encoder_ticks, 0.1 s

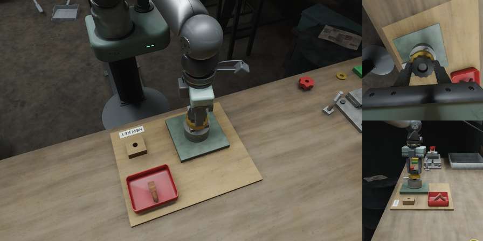R joints -4 38 12 75 -8 68 120, 637 120 112, 0 0 -100, 97 -23 0, 47. Torso joints 451. Camera 995 -40 622, -56 18 -81, 33 94 -2
2004,2483,2186,2899,1959,2819,3412,47,451

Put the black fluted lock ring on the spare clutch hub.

1959,2477,2111,2900,2009,2816,3687,37,451
